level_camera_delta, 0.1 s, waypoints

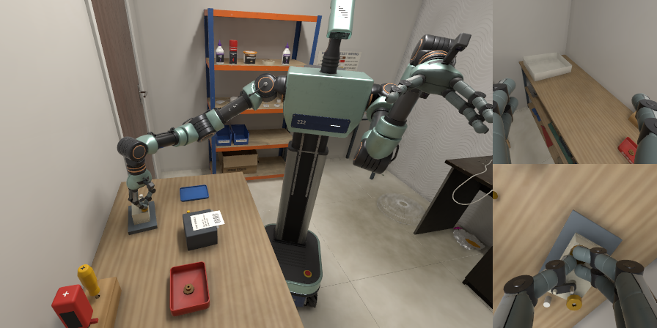R -358 619 702, 0 100 0, -57 0 -82, 0, tips 0 -7 145, 12 6 145, -12 7 145. L 341 117 409, -41 31 -86, -91 -12 39, 126, tips 0 75 145, 12 -74 147, -12 -74 147. Base. Camera 724, 3 52 86, 100 -5 0

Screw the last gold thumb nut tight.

R496501501500417500501t500499500i500499499m500500500 L499500500 B500500500
